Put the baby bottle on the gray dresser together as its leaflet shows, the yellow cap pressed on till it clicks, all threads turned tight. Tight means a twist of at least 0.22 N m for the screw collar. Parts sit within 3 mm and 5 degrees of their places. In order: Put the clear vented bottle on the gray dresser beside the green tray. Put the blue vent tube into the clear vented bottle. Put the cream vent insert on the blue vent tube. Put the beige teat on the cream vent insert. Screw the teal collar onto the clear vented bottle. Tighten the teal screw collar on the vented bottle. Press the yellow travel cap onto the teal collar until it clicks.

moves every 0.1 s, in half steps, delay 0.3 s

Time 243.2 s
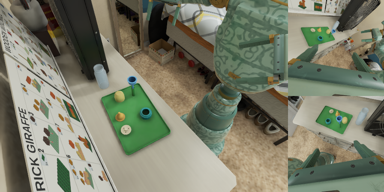C554 R522599424476581446408500539110e546607505 L575586343425554538523467592110e658605288

hold
B502501501
B507505504
B514509507
B521513510
B525516513
B527518514
B527518514
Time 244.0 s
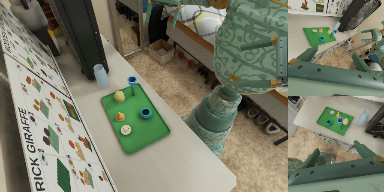C554 R521599419477580445408500538110e544607501 L575586338424554537522467592110e658605284

B525516513
B521513511
B515509507
B508505504
hold
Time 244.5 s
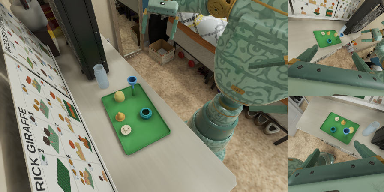C554 R516599396480581444406500533110e536607480 L575586318423554534517467593110e661605270

hold
hold
L499500498
hold
hold
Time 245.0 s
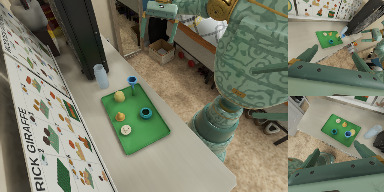C554 R516599392480580444405500533110e534607474 L575586315422554533516467593110e662605266

hold
R489508502498506501472
R473518503498512504500
R453534504496524505500
R435544506494536506500
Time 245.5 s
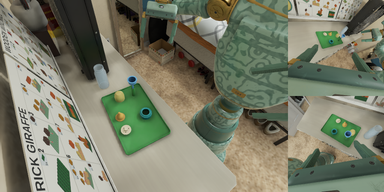C554 R515600392480580444406500533110e534607474 L575586315422554533516467593110e661605266

R429550507494544509500
R429548507492546510500
R430546506492548510500
R433546507492548510500
R435544506493546511500
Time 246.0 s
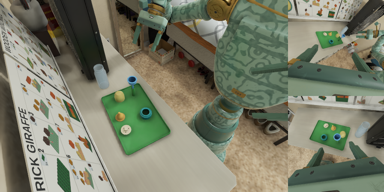C554 R500610394461576449418497558082e539617472 L574586315422554533516467593110e661605266

R433546507493548511500e522556456
R433546507492548510500
R430548506490548511500
R430552506493546511500
R436554503494542509500
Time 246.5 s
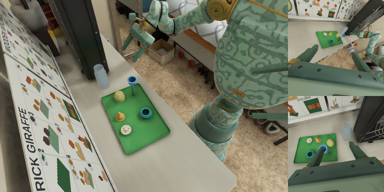C554 R482622396436569465449497586082e544631464 L574586315422554533516467593110e661605266

R455542500495528508500
R476524499496516505500
R488512500498508504500e506512487
R494506502499506503500e504508491
R497504499e502504496
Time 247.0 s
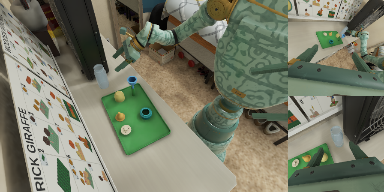C554 R467635397423563485480499598082e547639453 L574586314422554533516467593110e662605266

R499502498
R500502500
hold
hold
hold
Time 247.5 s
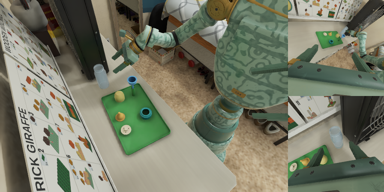C554 R466636397422562488484500599082e547641451 L574586315422554533516467593110e662605266

R487510501
R471524499
R449542494
R434552492497500499500
R431550492e477492486
R438542492e477494482
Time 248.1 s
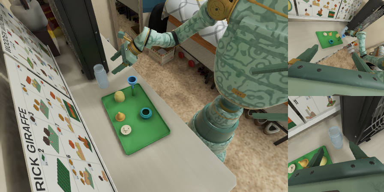C554 R463639397422562488484500599082e547640452 L575586315422554533516467593110e662605266

R452530492e480494484
R467520492
R482510495
R492504498
hold
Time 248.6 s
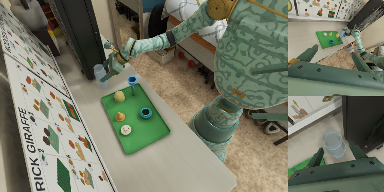C554 R446650395422562488485501599082e541638448 L574586314422554533516467593110e661605266

R500500500
hold
hold
R500498500500500500469 L500500500500500500490
hold
hold
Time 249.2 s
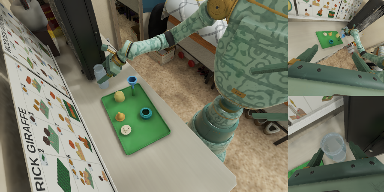C554 R444652395422562487485501599082e539638447 L574586315422554533516467593110e662605266

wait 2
R500500500500498500492
R502492499 L500502500
R503476498500496500500 L499508498498500501500
R504448495500490500500 L497520495498498504500
R508420490500484500500e475474513 L493532493496498505500
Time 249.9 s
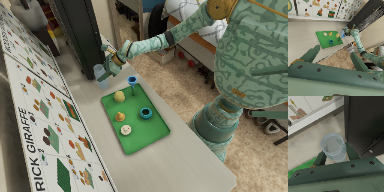C554 R444652395422562487484501599056e539637447 L574586314422554533516467593100e661605266

R520412476500480500500e474474507 L488544489495498508500
R539420454500476500500e478480499 L486556485494498509500
R557444436500474500500e487490494 L484564482493496511500
R571474425498472501500e499504491 L484564482493496511500
R578496418498472501500e504512488 L485564484493496511500
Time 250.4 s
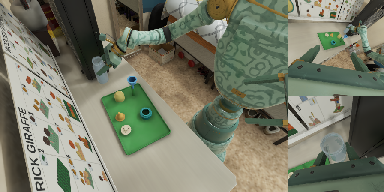C554 R447636390425562477472501596056e535633450 L572594313420551530517471594100e665610267

R582506416499470498500e507514484 L483564485491496513500
R582506416499468498500e504512481 L482564483490496514500
R583506414498468501500e505512478 L484564482491496515500
R583504414498468501500e502514473 L484564482492496514500
R582504416500466500500e500512469 L485562484491496513500
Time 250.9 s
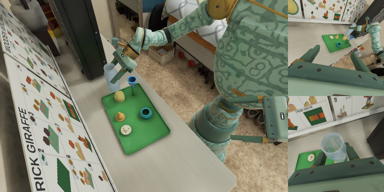C554 R466632370433562460449501586056e534634447 L567611308414544525517479596100e673622274

R582504416500466500500e499512465 L482564486491494513500
R583504417498466501500e502512461 L481564488492494514500
R584504416497466499500e503514456 L479564492492496514500
R584504416499468498500e502512451 L479562492491496513500
R584504416500468500500e502510447 L475562494491496513500
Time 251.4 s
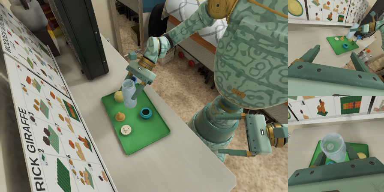C554 R484634350445562444428500570056e535637440 L563625304408535519516487598100e680633283

R583504417498468501500e505510445 L475562497493496511500
R583506417498468501500e509510443 L474558500494496509500
R582504420500470500500e509508440 L477548501495498508500
R582506420500472500500e512508436 L482538502495498508500
R580510421500474500500e515508438 L488524500
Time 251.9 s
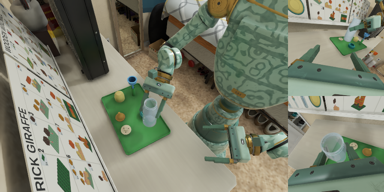C554 R508636326465561429410500544056e536640426 L556644303404524514514497599100e680641292

R567522434500478500500e519508455 L496512500
R551542454497480499500e520510480
R533554470497484499500
R518552484500488500500
R509542492500494500500
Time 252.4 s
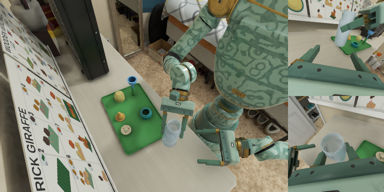C554 R527640306483562423403500523056e539642411 L552651303403521512513500599100e678643295

R503528498500498500504 L500500500
R501514502
R499506503
R498504501
hold
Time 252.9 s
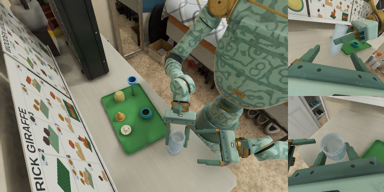C554 R530651303488561422401501515056e542644411 L552651303403521512513500599100e678643295

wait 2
R501500502
R501504502
R500508500
R500508500
R501506502
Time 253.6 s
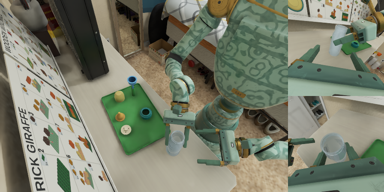C554 R530652303488562422401501516056e542644412 L552651303403521512513500599100e678643295

R501506502
R502504499
R500498500
hold
hold
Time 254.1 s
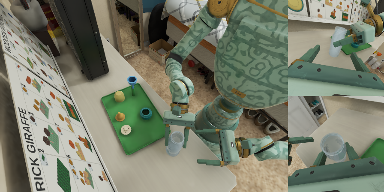C554 R530654303488561422401501516056e542645413 L552651303403521512513500599100e678643295

hold
hold
hold
R502500499500500500519
hold
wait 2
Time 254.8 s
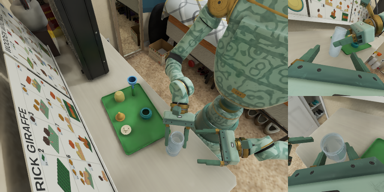C554 R530654303488562422401501516056e542645413 L552651303403521512513500599100e678643295

hold
R503490508
R502478518500504500500
R504458536502510499500
R504438552503514498500
R498430568505518497500e491496515
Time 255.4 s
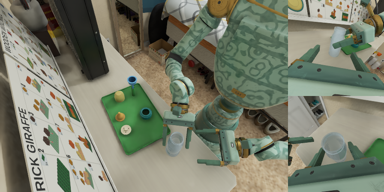C554 R530653303488561422401501516075e542644413 L552651303403521512513500599100e678643295

R485434578505522497500e488494519
R468446584507526496500e482488528
R451458588507526496500e475482539
R442468588507526496500e473478548
R439472591507528496500e471476551
